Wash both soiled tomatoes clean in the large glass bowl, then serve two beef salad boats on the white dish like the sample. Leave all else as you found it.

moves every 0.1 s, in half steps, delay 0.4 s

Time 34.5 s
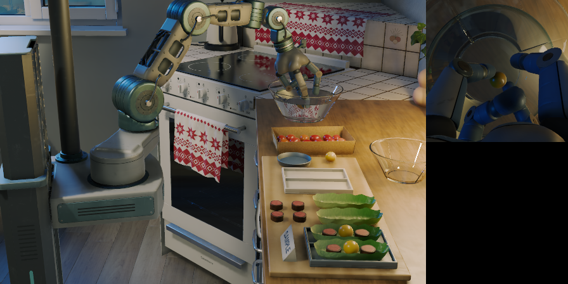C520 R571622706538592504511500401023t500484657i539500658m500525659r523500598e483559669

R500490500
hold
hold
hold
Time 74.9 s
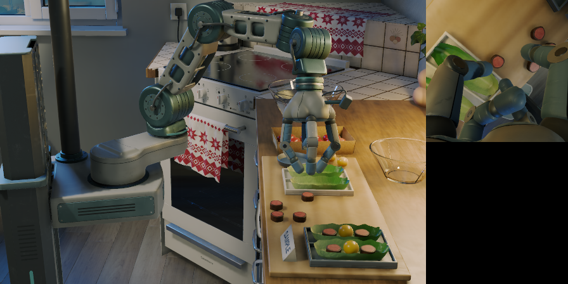C520 R552623551499595469400500505020t500478657i558500657m500517659r523500598e501556617

hold
Rt500493500m500507499
Rm500505499
hold
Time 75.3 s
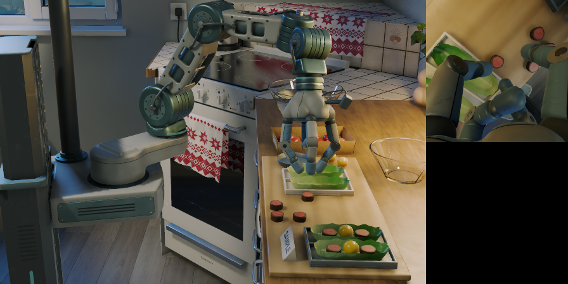C520 R552623551498595468400500505022t500477657i558500657m500518659r523500598e501556617

hold
hold
hold
hold
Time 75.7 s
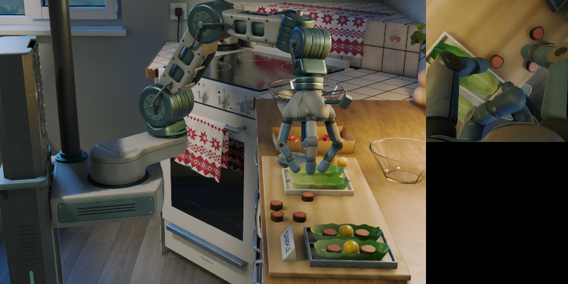C520 R552623551498595468400500505036t500470657i558500657m500525658r523500598e501556617

hold
R499518490
R497536480
R494548477
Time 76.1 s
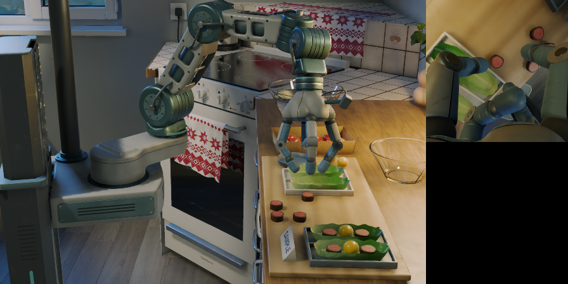C520 R552623551498595468400500505037t500470657i558500657m500526657r523500598e501556617

R496548480
R498540488
R499530496
hold
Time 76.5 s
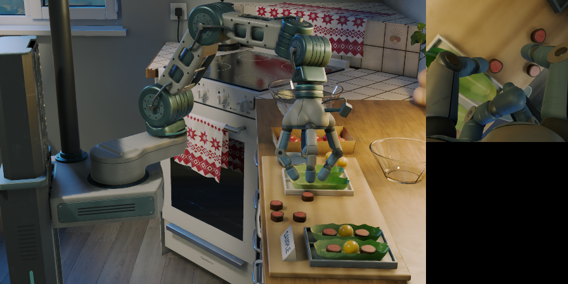C520 R552628548498595468400500505037t500470657i558500657m500526657r523500598e501556615

R500504500
R500500500
hold
Rt500504501m500497500
